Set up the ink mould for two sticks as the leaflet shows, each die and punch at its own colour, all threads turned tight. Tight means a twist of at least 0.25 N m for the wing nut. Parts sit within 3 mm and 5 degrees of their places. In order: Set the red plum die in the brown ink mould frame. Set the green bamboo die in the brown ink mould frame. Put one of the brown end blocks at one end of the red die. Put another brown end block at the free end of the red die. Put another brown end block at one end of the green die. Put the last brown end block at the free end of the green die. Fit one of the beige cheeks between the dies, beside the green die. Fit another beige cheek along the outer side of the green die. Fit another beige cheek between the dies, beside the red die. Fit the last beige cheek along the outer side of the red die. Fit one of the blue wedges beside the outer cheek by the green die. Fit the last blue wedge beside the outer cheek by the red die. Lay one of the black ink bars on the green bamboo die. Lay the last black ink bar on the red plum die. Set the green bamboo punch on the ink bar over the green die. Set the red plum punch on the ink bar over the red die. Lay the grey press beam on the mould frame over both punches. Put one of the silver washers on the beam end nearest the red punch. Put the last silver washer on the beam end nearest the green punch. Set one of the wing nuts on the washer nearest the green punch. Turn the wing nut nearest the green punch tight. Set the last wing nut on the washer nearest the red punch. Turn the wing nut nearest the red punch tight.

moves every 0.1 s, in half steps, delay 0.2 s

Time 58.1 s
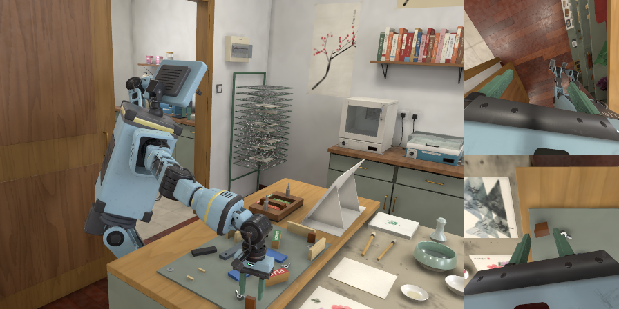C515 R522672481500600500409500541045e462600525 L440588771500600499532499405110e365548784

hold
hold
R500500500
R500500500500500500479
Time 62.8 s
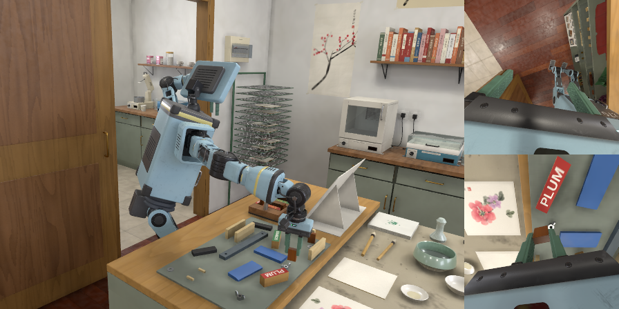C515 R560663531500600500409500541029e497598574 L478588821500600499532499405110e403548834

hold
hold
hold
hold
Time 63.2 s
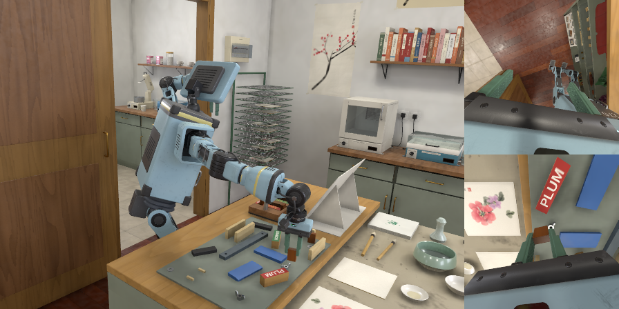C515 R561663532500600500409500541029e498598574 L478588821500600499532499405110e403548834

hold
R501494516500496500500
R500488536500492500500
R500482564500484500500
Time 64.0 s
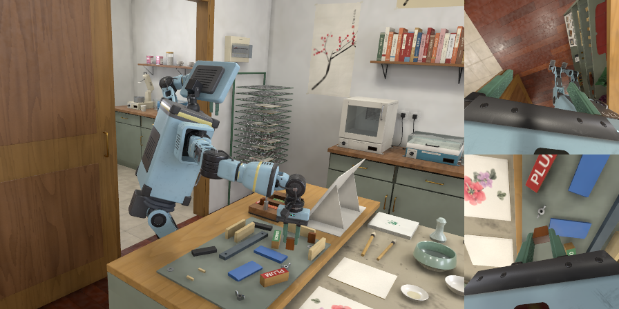C515 R561659551500600499403500525029e487596571 L478588821500600499532499405110e403548834

R501480622502470502500
R503480622502470502500e508504502
R503482624502472500500e516508503
R503482624500472500500e526506507
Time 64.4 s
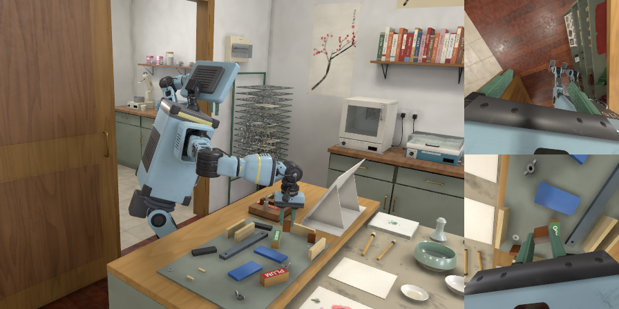C515 R561654578500600499400500503029e485595571 L478588821500600499532499405110e403548834

R501480622500470500500
R503482622502470502500
R503480620502472502500
R503482620502472500500
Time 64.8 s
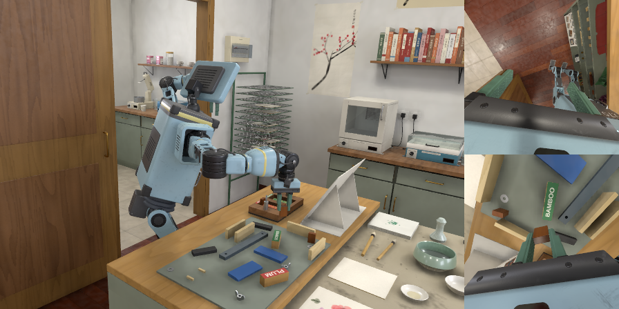C515 R562650605500600499402500481029e492596573 L478588821500600499532499405110e403548834

R503486620502470500500
R501490622500470500500
R501494622500472500500
R503498622502472500500e581502552
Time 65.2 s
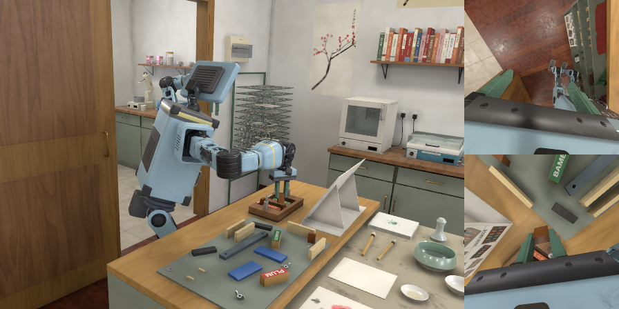C515 R562647631500600499408500460029e507598579 L478588821500600499532499405110e403548834

R503500622502470500500e581498560
R501498622500470500500
R501500622500470500500
R503502622502472500500
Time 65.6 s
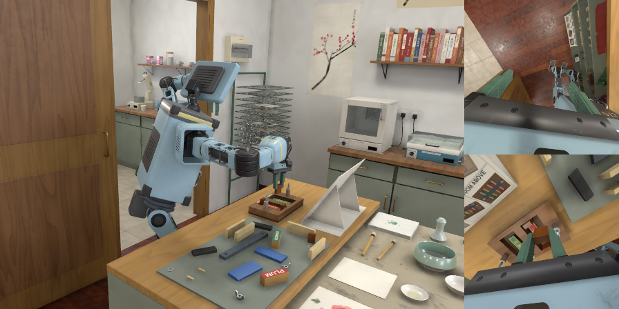C515 R563646658500600499420500441029e525598592 L478588821500600499532499405110e403548834

R501502622502472500500
R500504614500472500500e559500593
R501510600500476500500e547500584
R502522572502482500500e529508560
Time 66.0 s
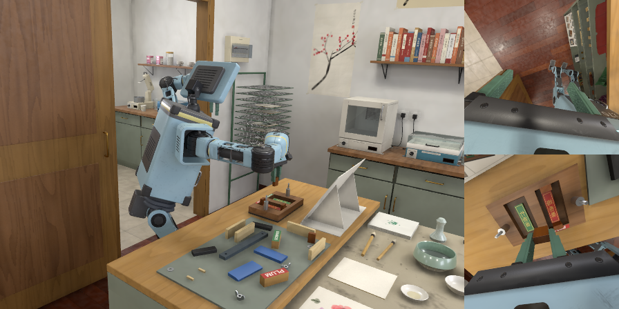C515 R563647684500600499434500425029e541599612 L478588821500600499532499405110e403548834

R498538542502490500500
R499546518
R500554504
R502554498500500500500
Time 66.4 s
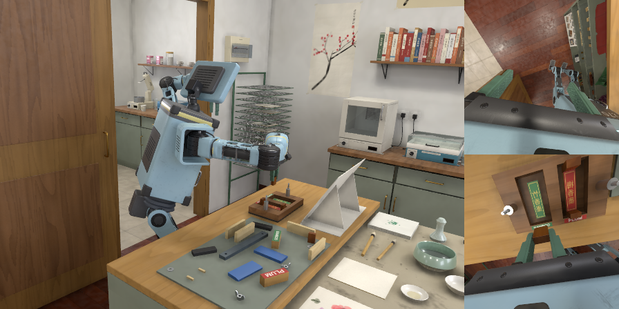C515 R564654696500600500441500419029e545603621 L478588821500600499532499405110e403548834

R500548498
R500536500
R500524500
hold
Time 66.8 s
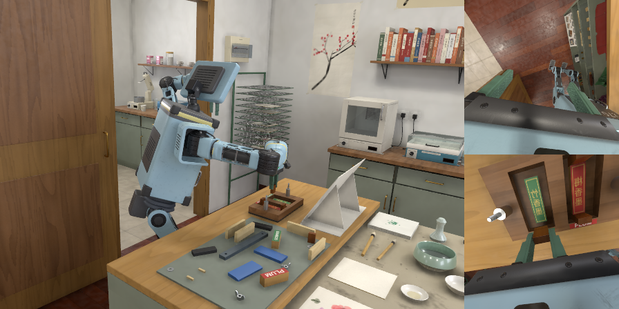C515 R564664695500600500441500419029e544607621 L478588821500600499532499405110e403548834

hold
R500500500
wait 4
R498500498
hold
hold
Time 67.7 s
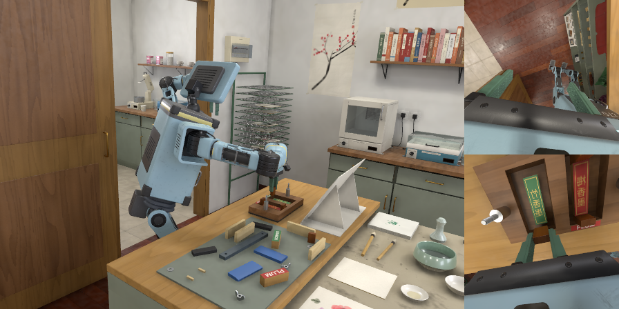C515 R564666695500600500441500419029e544608621 L478588821500600499532499405110e403548834

hold
R500502500
R498506500
R498510498
R498510498
R500508500
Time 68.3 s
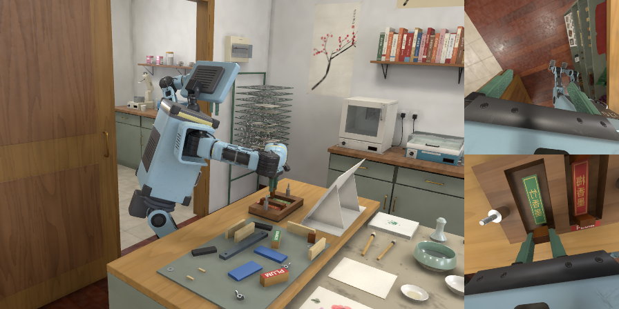C515 R563667695500600500441500419029e544609621 L478588821500600499532499405110e403548834

R500506500
R500506502
R498506502
hold
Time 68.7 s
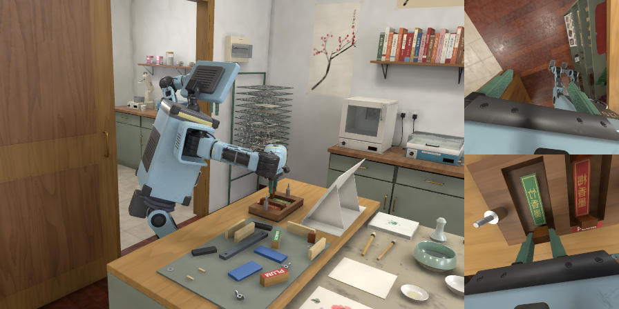C515 R563668695500600500441500419029e544609621 L478588821500600499532499405110e403548834

R498504500
R498506500
R498510500
R500510500
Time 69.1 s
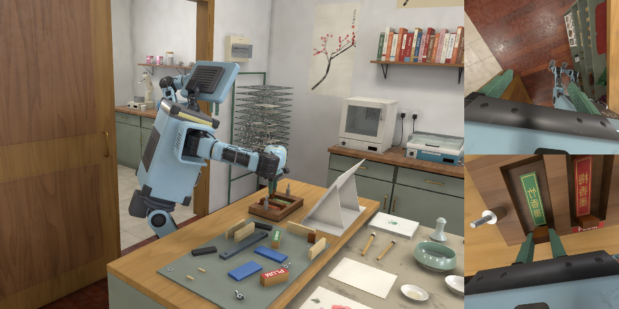C515 R563669695501600500441500419029e544610621 L478588821500600499532499405110e403548834

R500510502
R500510500
R500510500e500498502
R500510500
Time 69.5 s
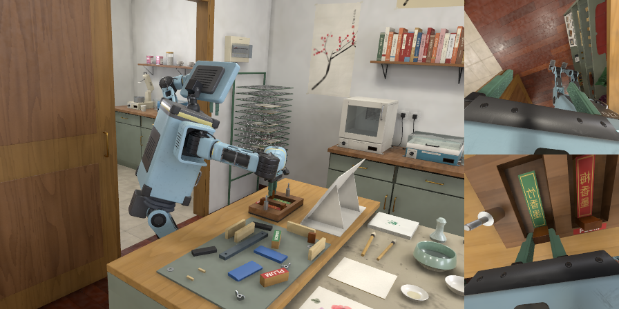C515 R563672695501600500441500419029e544611621 L478588821500600499532499405110e403548834

R500508500
R500508500
hold
hold
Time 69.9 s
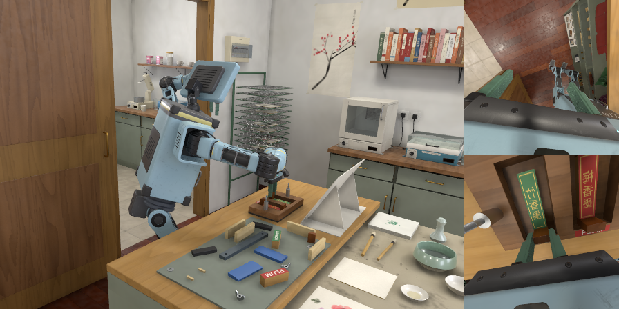C515 R563674695500600500441500419029e544611621 L478588821500600499532499405110e403548835

R500500500500500500510
R500500500500500500507
hold
hold
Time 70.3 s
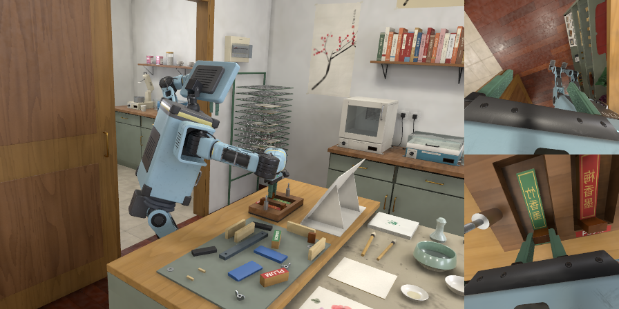C515 R563674695500600500441500419038e544611621 L478588821500600499532499405110e403548835

hold
R500498500
R500496500
R500480500
R500462500
R500438496500502500500
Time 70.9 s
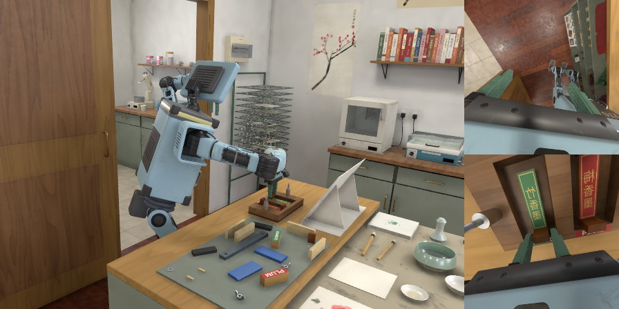C515 R563673695500600500441500419036e544610621 L478588821500600499532499405110e403548834

R501418488500504500504
R506422464500514500500
R510442433500528500504e477466445
R515466405498540500500
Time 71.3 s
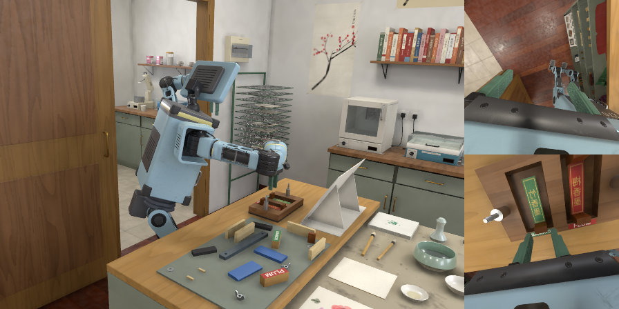C515 R563658693501600500439501421040e543604617 L478588821500600499532499405110e403548834

R518482385500546500500
R521492377500550502500
R521494375500550502500
R525494376498550500500
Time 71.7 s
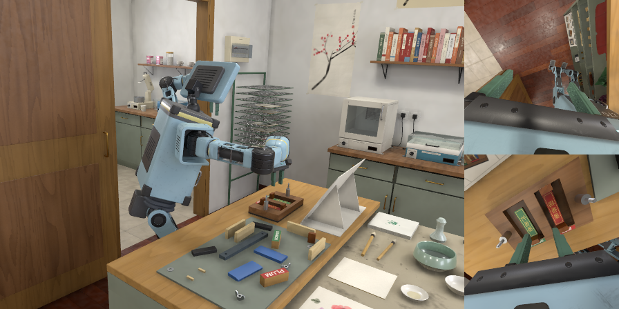C515 R567652671501600500418501443044e532601600 L478588821500600499532499405110e403548835

R527494378498548500503
R529496378498546500500
R533494378500546500500
R537494378500544500500
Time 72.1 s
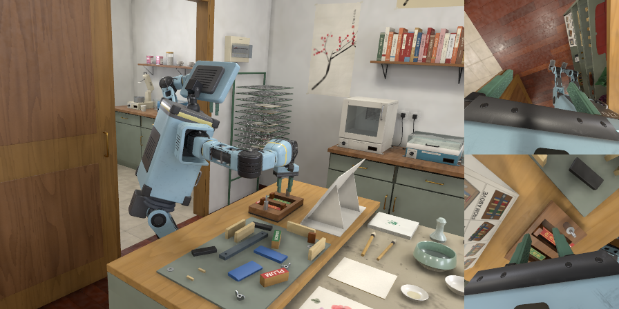C515 R572650644500600500403500478047e519600586 L478588821500600499532499405110e403548835

R540496382498542500500
R546496383498540500500
R552496385498536498500e498494498
R550510395498530498500e506494504
